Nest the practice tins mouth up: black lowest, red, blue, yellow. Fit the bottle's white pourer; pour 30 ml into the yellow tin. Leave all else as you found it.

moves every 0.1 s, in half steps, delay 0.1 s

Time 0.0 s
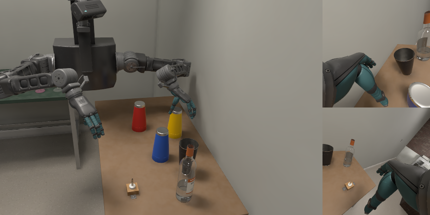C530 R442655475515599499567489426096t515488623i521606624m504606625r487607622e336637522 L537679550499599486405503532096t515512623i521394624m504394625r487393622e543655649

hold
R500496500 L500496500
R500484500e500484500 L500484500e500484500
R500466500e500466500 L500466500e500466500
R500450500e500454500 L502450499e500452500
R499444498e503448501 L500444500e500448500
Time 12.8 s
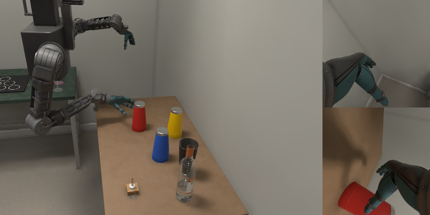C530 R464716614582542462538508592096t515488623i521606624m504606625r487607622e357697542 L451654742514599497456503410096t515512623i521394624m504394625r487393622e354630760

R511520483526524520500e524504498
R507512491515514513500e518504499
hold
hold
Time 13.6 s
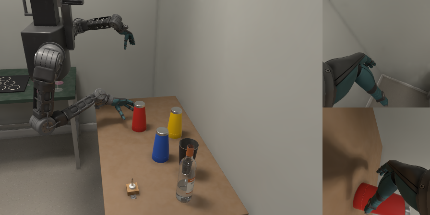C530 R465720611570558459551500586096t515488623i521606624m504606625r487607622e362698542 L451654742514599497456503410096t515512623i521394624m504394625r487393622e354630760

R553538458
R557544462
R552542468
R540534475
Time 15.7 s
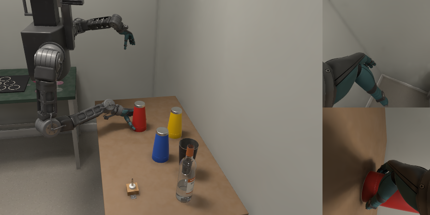C530 R480732601570558459551500586084t515496624i521595626m504594625r488592622e371698537 L451654742514599497456503410096t515512623i521394624m504394625r487393622e354630760

Ri499479500m500488499
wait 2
R504474496490498497500t503550494i500472499m500485499r501492500
R509446491478496496500t503553493i500471499m501484499
R521428480463494493500t501554493i499470499r500492500
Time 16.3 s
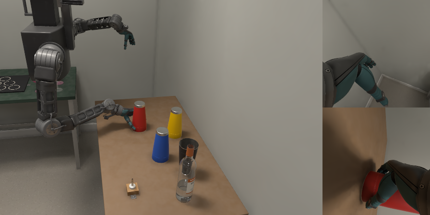C530 R480730600571556457550502586082t517497625i521594625m504593625r487591622e371698536 L451654742514599497456503410096t515512623i521394624m504394625r487393622e354630760

R530428468451492494500i499470499
R537432457443490494500
R543438451440492496500
R546444444440494496500t499554492r501492500
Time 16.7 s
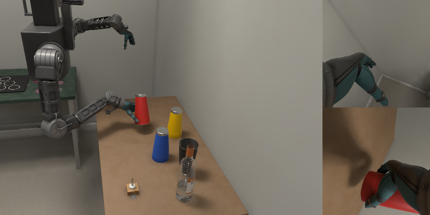C530 R486715594576538447546527584082t517497625i521594626m504593625r487590621e381697532 L451654742514599497456503410096t515512623i521394624m504394625r487393622e354630760

R548446442442494498500
R550448438442494498500
R551448436442494500500
R551448434442496500500
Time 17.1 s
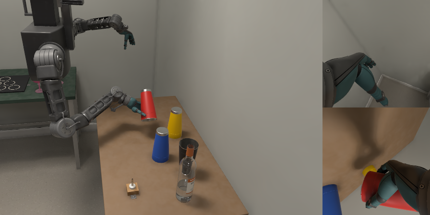C530 R495703582579512439543560568082t515497625i521594626m504594625r488591621e394693527 L451654742514599497456503410096t515512623i521394624m504394625r487393622e354630760

R551448434444498500500
R551450432444498500500
R551448432444498498500
R551448430444498498500
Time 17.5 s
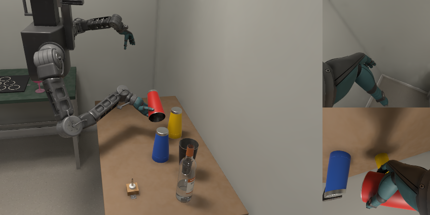C530 R506692569580487442542582539082t514497625i521594626m504594625r488591621e404687521 L451654742514599497456503410096t515512623i521394624m504394625r487393622e354630760

R551446430444500496500
R551446430443500494500t503553492m500483498
R551446430445500494500
R549444428445500492500
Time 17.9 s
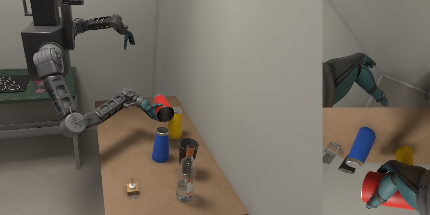C530 R516680555580463452544590503082t513497625i521594626m504594625r488591621e410679514 L451654742514599497456503410096t515512623i521394624m504394625r487393622e354630760

R549444426445502490500
R547446424445502490500t504553493
R547448424445502490500
R544446423443504488500
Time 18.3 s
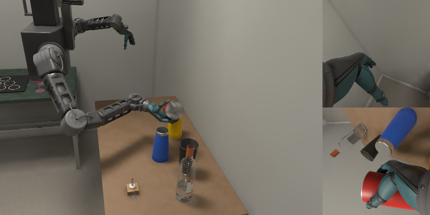C530 R526668541576442471549581468082t514497625i521594626m504594625r488591621e414670506 L451654742514599497456503410096t515512623i521394624m504394625r487393622e354630760

R544446423443504488500
R543450425443504492500
R540452423443504494500t505553493
R537456425441504494500
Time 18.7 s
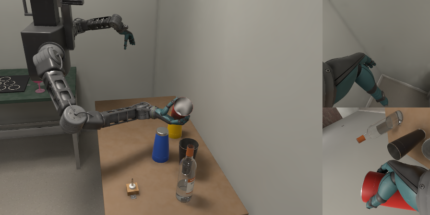C530 R535657526571429496553557437082t514497625i521594626m504594625r488591621e415662500 L451654742514599497456503410096t515512623i521394624m504394625r487393622e354630760

R535464427440506496500
R529478436440506498500
R526492444442506500500
R519510459450504504500
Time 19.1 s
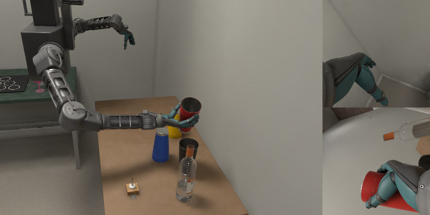C530 R542649512569432524552524418082t516497625i521594626m504593625r488591621e416656497 L451654742514599497456503410096t515512623i521394624m504394625r487393622e354630760

R512520473460504505500
R505516490478502504500
R502506496
R502500500500500500500
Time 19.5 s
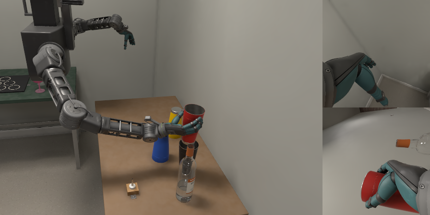C530 R544652507571443540549500413082t516497625i521594626m504593625r487591621e417654496 L451654742514599497456503410096t515512623i521394624m504394625r487393622e354630760

hold
hold
R500526506500502494500t501549494i499472499m500486499
R499556510499506490500t500540497i500477500m500489499r500493500
